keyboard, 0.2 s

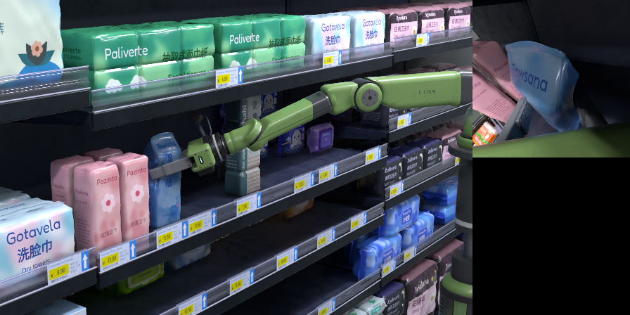R -180 448 1681, -94 34 -3, -4 0 100, 55. Camera 572, 0 24 97, 100 -1 0

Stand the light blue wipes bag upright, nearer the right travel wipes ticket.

> f1 x10
